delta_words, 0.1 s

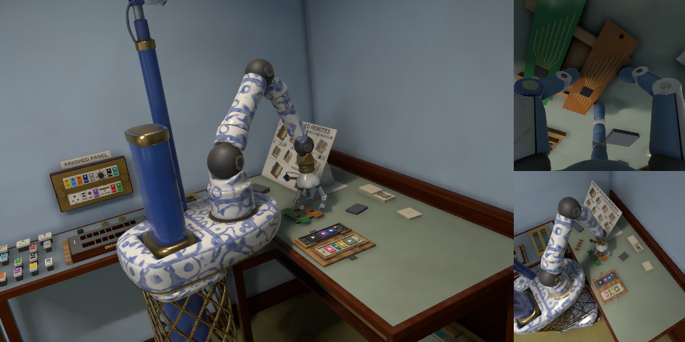R 116 737 1564, 2 100 2, 86 -2 51, 60, tips 0 -38 147, 33 19 146, -32 19 146. Base. Camera 760, -4 34 94, 99 13 0

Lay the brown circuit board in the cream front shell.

R right 0 tipaway 0 open 1t500500500i500500500m500500500 B500500500
